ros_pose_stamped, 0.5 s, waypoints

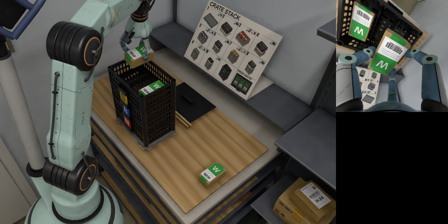R 414 268 418, 0 19 -98, -1 98 19, 64, tips 0 -47 147, 31 20 146, -30 19 146. Base. Camera -100 -584 1091, 43 55 -71, 79 -61 0
pose: {position: {x: 0.4139, y: 0.2676, z: 0.4184}, orientation: {x: 0.007, y: -0.995, z: -0.095, w: 0.001}}
gripper: {position: 0.0636}
thumb: {thumb_x: 0.0000, thumb_y: -0.0471, thumb_z: 0.1469}
index: {index_x: 0.0308, index_y: 0.0196, index_z: 0.1462}
middle: {middle_x: -0.0303, middle_y: 0.0189, middle_z: 0.1460}
base: {forward: 0.0000, left: 0.0000, turn_left: 0.000}

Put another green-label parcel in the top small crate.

pose: {position: {x: 0.4054, y: 0.3197, z: 0.3578}, orientation: {x: 0.007, y: -0.993, z: -0.121, w: 0.001}}
gripper: {position: 0.0481}
thumb: {thumb_x: 0.0000, thumb_y: -0.0294, thumb_z: 0.1438}
index: {index_x: 0.0296, index_y: 0.0073, index_z: 0.1445}
middle: {middle_x: -0.0294, middle_y: 0.0078, middle_z: 0.1440}
base: {forward: 0.0000, left: 0.0001, turn_left: 0.000}
